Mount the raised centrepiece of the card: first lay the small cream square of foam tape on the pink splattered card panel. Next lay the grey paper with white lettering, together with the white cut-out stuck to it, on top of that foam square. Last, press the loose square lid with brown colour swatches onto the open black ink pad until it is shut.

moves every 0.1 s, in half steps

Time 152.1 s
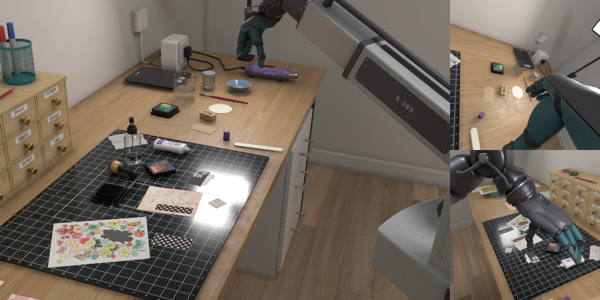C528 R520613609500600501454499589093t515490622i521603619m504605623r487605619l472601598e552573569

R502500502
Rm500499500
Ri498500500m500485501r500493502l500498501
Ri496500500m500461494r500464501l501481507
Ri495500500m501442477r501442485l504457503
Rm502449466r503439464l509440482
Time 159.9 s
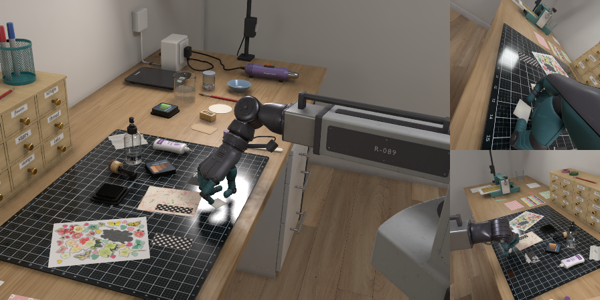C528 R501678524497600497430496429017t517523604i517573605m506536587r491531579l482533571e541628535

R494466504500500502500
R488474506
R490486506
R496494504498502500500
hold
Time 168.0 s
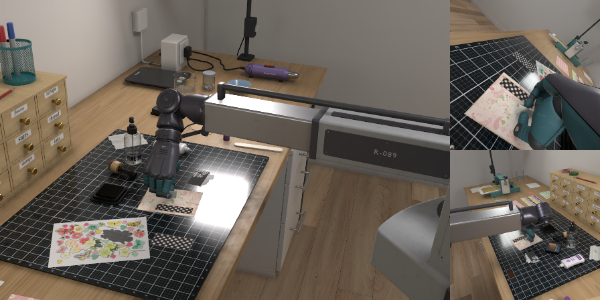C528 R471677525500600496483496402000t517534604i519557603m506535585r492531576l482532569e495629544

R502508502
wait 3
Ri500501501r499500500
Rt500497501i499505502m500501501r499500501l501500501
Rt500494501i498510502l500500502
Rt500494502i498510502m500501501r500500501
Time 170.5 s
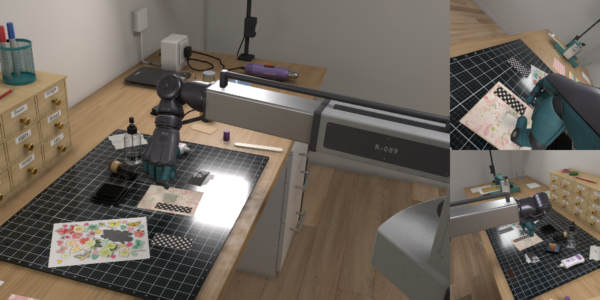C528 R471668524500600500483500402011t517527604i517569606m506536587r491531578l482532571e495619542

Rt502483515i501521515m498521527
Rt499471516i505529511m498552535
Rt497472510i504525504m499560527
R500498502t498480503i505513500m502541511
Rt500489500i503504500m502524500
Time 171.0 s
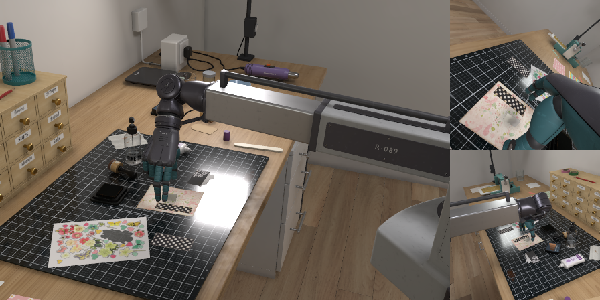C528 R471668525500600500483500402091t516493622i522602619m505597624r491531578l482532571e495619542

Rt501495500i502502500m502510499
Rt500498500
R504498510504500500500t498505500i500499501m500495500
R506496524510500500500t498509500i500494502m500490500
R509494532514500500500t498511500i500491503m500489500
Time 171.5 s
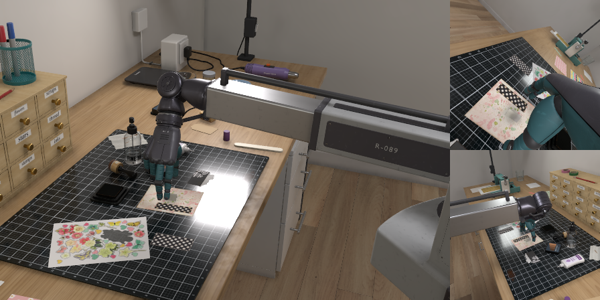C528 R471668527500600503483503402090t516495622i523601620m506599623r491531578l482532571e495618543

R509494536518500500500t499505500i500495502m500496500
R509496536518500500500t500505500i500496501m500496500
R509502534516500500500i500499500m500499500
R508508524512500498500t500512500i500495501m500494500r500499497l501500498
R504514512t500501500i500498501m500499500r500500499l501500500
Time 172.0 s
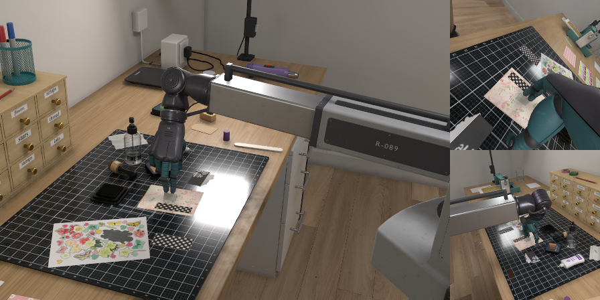C528 R473668536500598518483517403070t515507622i523592622m506591623r491531577l482532570e497616544

R502520504l500500501
R502522502r500500501
R500516502
hold
hold
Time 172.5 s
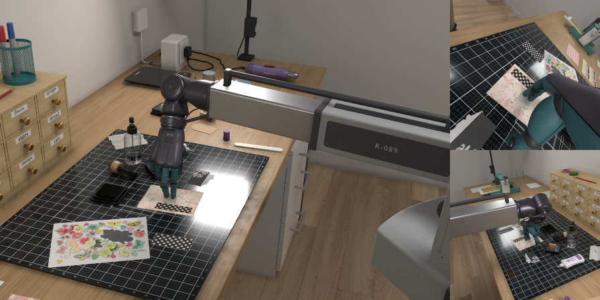C528 R473672536500598518483518403074t515504622i523592622m506592623r491531579l481532571e497619544

hold
R504478504
R510458512498502502500
R525458535490508502500
R541470557484514500500
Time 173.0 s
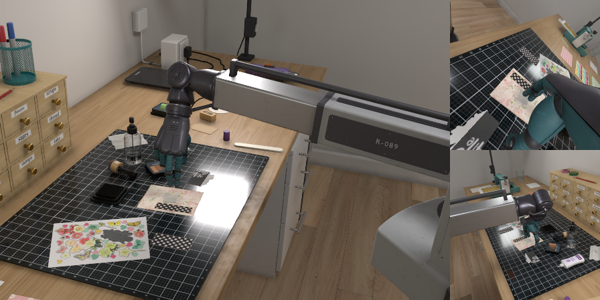C528 R477665541500599513479513403074t515504622i523592622m506592623r491531579l481532571e500614548

R549484569482516500500
R549496567482514502500
R535514549488510502500
R521526528494506500500
R510520512496502500500
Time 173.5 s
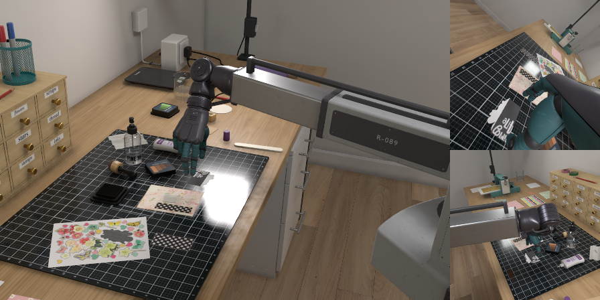C528 R486667552500600502470502405074t515503622i523592622m506592623r491531579l481532571e512618564

hold
hold
hold
R508512502502502502500
R516526502502502504500
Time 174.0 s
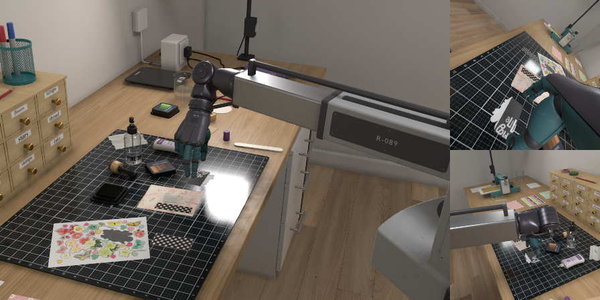C528 R487670553499600502469502405074t515503622i523592622m506592623r491531579l481532571e513619565

R516532500
R508528500502500502500
hold
R502504502
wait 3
R500500502
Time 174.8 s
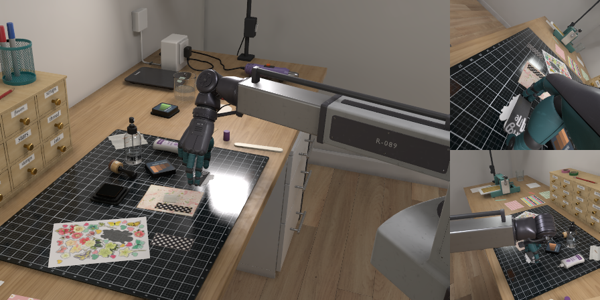C528 R489674552498600503469502405074t515503622i523592622m506592623r491531579l481532571e516624564

R500502502
R502504500
R502504500
hold
R500504502
hold
Rm500501500
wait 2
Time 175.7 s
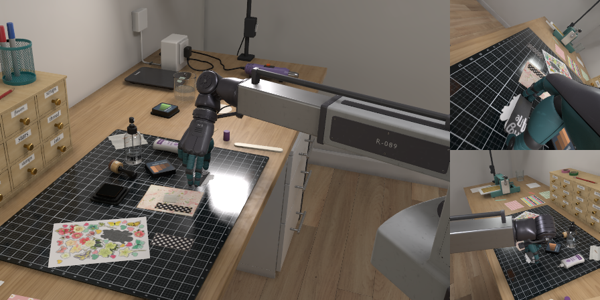C528 R489675552497600503469502405073t515503622i523592622m506591623r491531579l481532571e516625564

R502502502500500500500t500503500i500497501m500496500
Rt500507500i500493501m500493500
Rt500510500i500490500m500489500
R500504502t500511500i500489500m500488500
Rt500509500i500490500m500488500
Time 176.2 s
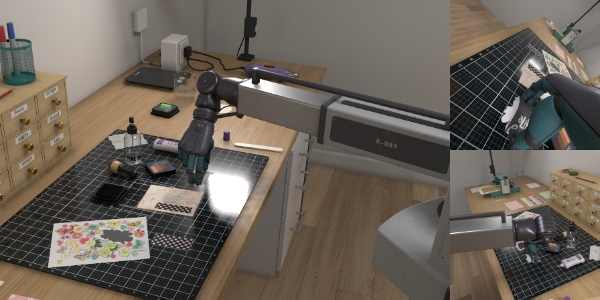C528 R489675552497600503469502405056t515511622i523581623m506582623r491531579l481532571e516625564

R500502502t500507500i500490500m500488500
Rt500507500i500489500m500488500
Rt500507500i500495500m500495500
R502504502t500508500i500495500m500495500
Rt500509500
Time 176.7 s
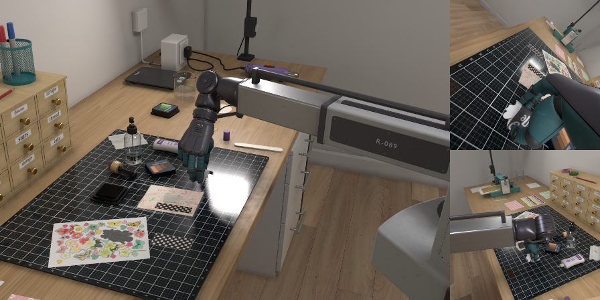C528 R489675552497600503469502405039t515517622i523571623m506571623r491531579l481532571e516625564

Rt500507500i500499500m500499500
R500504502t501505498i500495499m500496499r500500498l501500499
Rt501508498i500493499m500494499r500499496l502499496
R500502502i500493499
Rr500499496l502499496
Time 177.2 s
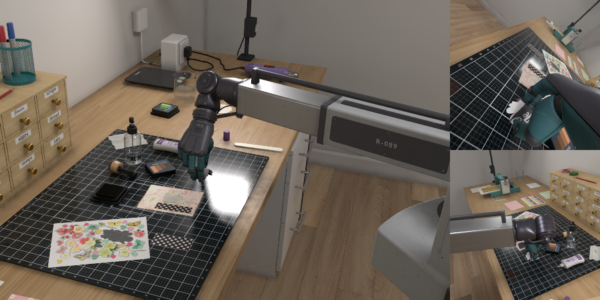C528 R489675552498600503469502405024t515525621i523564622m506565622r491531576l482531568e516625564

Rt500504500i500496500m500497500r500499496l502499496
Rr500499496l501499496
Rt500503500i500497500m500497500r500499496l501500497
Rt500498501i500499500m500499501r500499496
Rt500497501m500500501r500500498l500501501
Rt500498501i500499500m500500501r500501501l500501504
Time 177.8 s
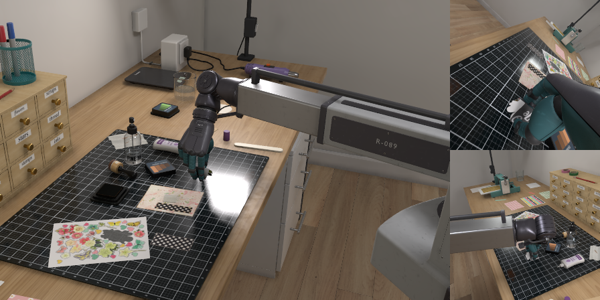C528 R489675552498600503469502405019t515527622i524561623m506561623r492529571l483531562e516625564

R500498502m500499500r500501503l499501506
Rr500501504
R502494502t500501500i500499500l500501504
R502490502i500499500m500499500l500501503
R502482502r500500501
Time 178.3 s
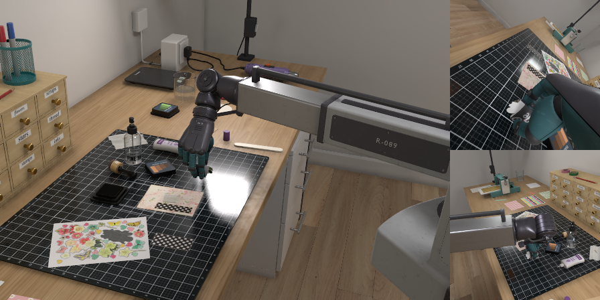C528 R489674553497600503469502405018t515527622i524559622m506560623r492531576l482532568e516624564

R500472502i500499500
R500466500m500499500
R502464500t500501500i500499500
R502470502
Ri500499500
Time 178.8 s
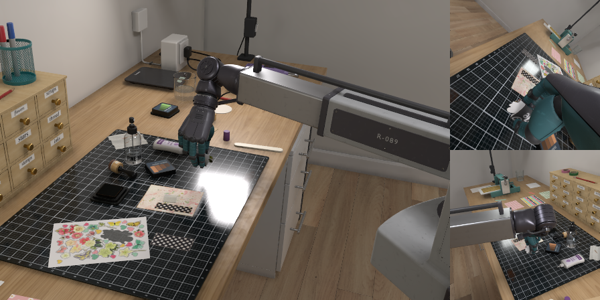C528 R489666552497600503469502405016t515527622i524558622m506559623r492531577l482532569e516617564

Rt500501500m500499500
Ri500499500
Rt500501500
R498498498498504500500t500501500
R494498492498514500500t500502500i500503501m500503500r499500501l500501501
R492500486500522500500t500502500i500506501m500505500r499501501l500501502
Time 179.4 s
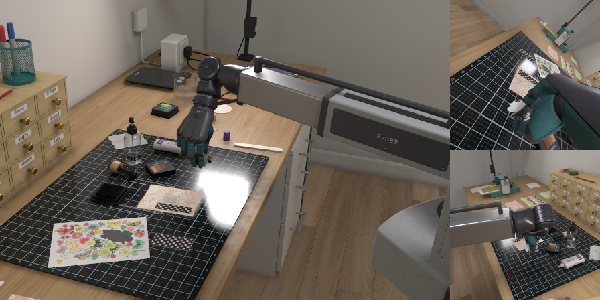C528 R488666551498600502462501407016t515529622i524559622m506560623r491531577l482532569e516617563

R488500482500530500500t500502500i500506501m500506500
R486498480500534500500
R486498478500534500500
R487498476500536502500
R487498476500536502500
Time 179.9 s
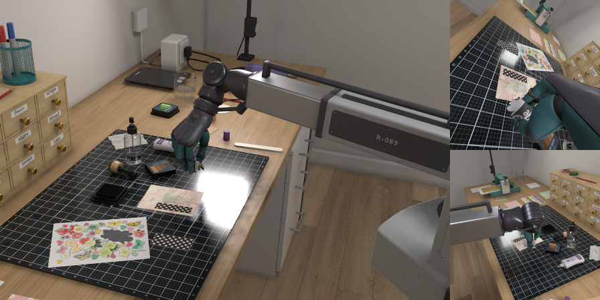C528 R484665545499600503436501424019t516530622i524564623m506565623r491532578l481533570e520617555

R486500478500534500500
R486500478500534500500
R486500478500536502500
R486498478500536502500
R486498478500534500500
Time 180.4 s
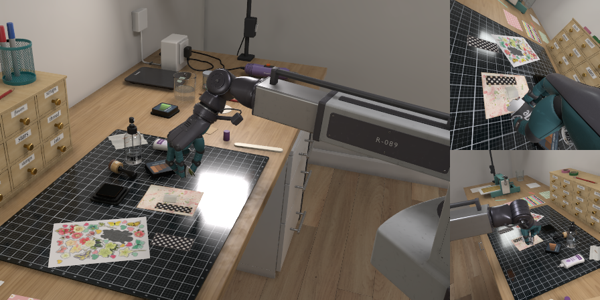C528 R480665539500600503414501448019t516530622i524564623m506565623r491532578l481533570e524617544

R486498478500534500500
R486500478500536500500
R486500478500536500500
R486498478502536500500
R486498478502534502500
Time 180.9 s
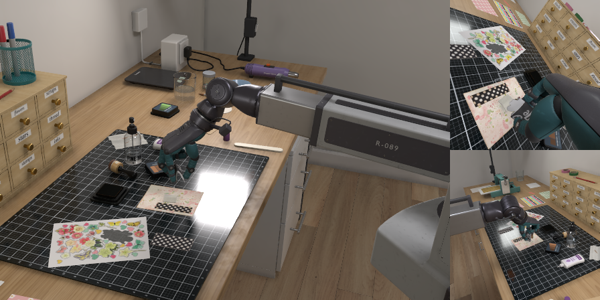C528 R476665532501600503402502479019t516530622i524564623m506565623r491532578l481533570e525616531

R486498478500534502500
R486500478500536500500
R486502478500536500500
R486506478500534500500
R490516484500526500500
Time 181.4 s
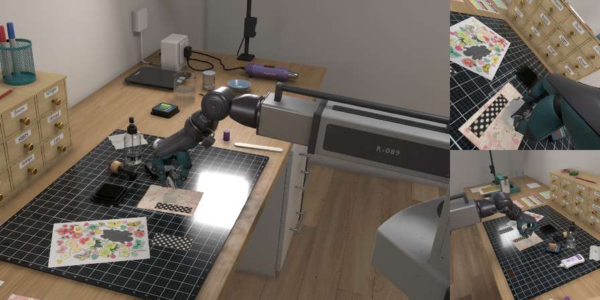C528 R472666526502600502401502510019t516530622i524564623m506565623r491532578l481533570e524617519

R494532490500518500500
R498534496
R498520500
R500504502
hold
hold
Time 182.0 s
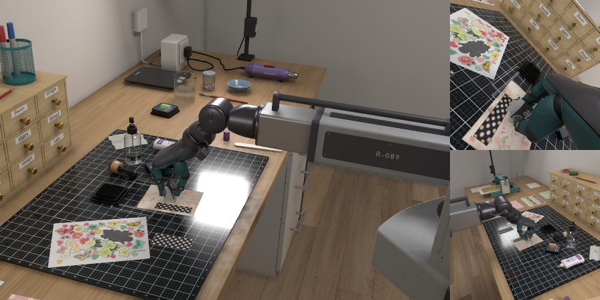C528 R471671525502600502401502516019t516530622i524564623m506565623r491532578l481533570e523622515

Rt499498500i500503500m500502500
Rt499494500i500508500m500506500
Rt500491500i500512500m500509500
Rt500489500i500511500m500511500
Rt500489500i500510500m500511500
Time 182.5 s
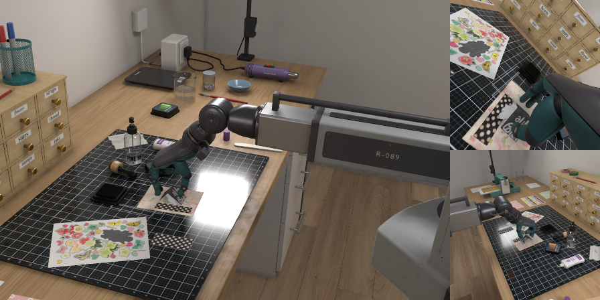C528 R471671525502600502401502516041t515520622i524576623m506576623r491532578l481533570e523621515

Rt500489500i500510500m500511500
Rt500488500i500510500m500511500
Rt500488500i500511499m500511500
Rm500508500
hold
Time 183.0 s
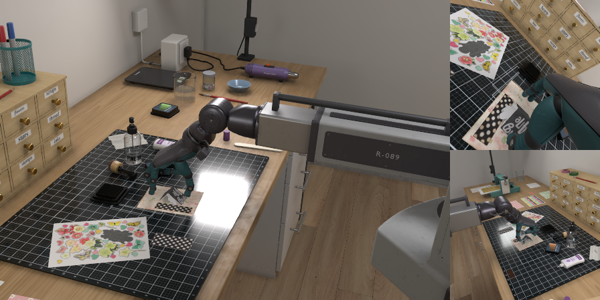C528 R471671525502600502401502516071t515505622i524590623m506590623r491532578l481533570e523621515

hold
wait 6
R500502502
R500504502
R502506502
R502500502
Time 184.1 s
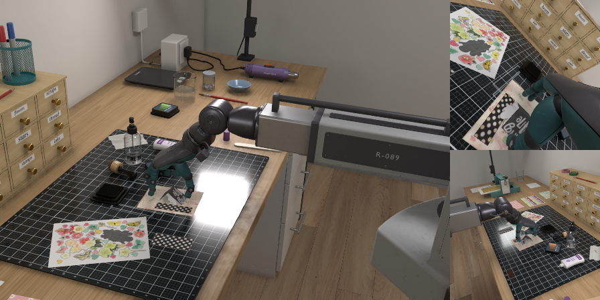C528 R471672525502600502401502516073t515503622i524592622m506592623r491532578l481533570e523622515

R500490502
R500474502
R502456502
R514454500500502494500
R534470499498502486500
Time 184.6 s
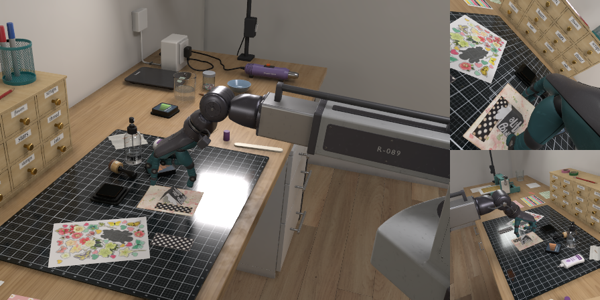C528 R474664524505600502401504516073t515503622i524592622m506592623r491532578l481533570e523616515

R544488497496500480500
R544498497496500480500
R532498499498500484500
hold
R504500502
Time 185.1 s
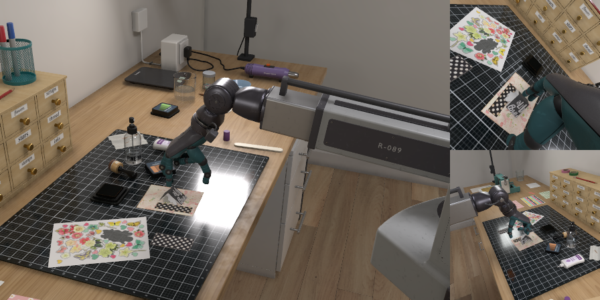C528 R482663523517598501403517516073t515503622i524592622m506592623r491532578l481533570e525612515

hold
hold
R502514502
R504526502498500500500
R504528502
R502524502
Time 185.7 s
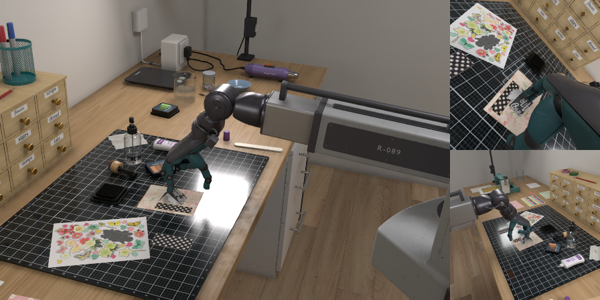C528 R482667523518598500403517516073t515503622i524592622m506592623r491532578l481533570e525615515

R500522502
R500520502
R500522502
R500522502
R502514502
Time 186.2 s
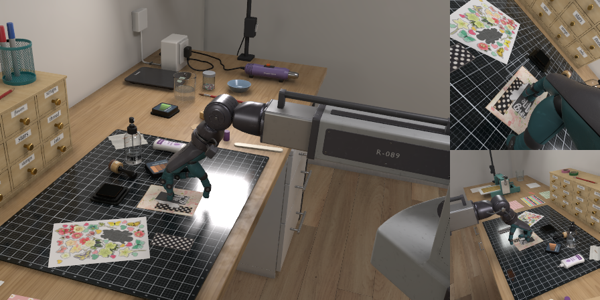C528 R482673523517598500403517516073t515503622i524591622m506592623r491532578l481533570e525620515

hold
Ri500501500
Rm500501501
R500502502t500499500i500502500m500502501
R498480506498502498500t500496500i500505499m500507501
R496456512500506500500t500494500i500508498m500510500
